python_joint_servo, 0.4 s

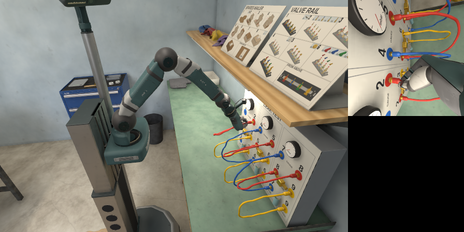R joints -7 35 102 9 135, 701 96 296, 74 52 -42, -6 -58 -82, 0, tips 16 36 125, 16 53 126, 6 45 63. Torso joints 780. Base. Camera 264 -769 909, 3 86 -52, 100 -7 -6
arm.servo_j([-0.129, 0.605, 1.789, 0.159, 2.360])
arm.gripper.move(0.000)
arm.move_thumb(0.016, 0.036, 0.125)
arm.move_index(0.016, 0.053, 0.126)
arm.move_middle(0.006, 0.045, 0.063)
torso.move(0.780)
base.move(0.000, 0.000, 0.000)

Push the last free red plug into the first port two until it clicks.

arm.servo_j([-0.126, 0.644, 1.725, 0.174, 2.369])
arm.move_thumb(0.018, 0.061, 0.115)
arm.move_index(0.021, 0.028, 0.115)
arm.move_middle(0.006, 0.045, 0.065)
